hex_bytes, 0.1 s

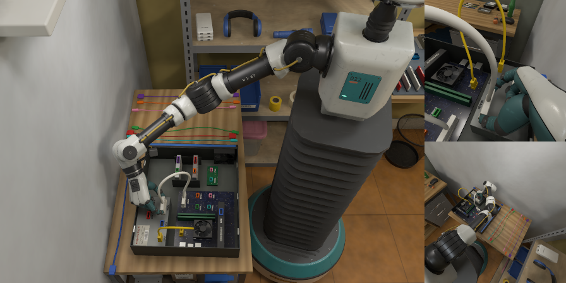R -183 1116 555, 49 87 -3, -4 -1 -100, 29, tips 21 17 124, 23 76 126, 6 45 63, -10 43 56, -22 41 51. Base. Camera 1215, 0 81 59, 100 0 0

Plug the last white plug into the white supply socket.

800800800800800800D9B800800800800800800800800800800800800800800800800800800
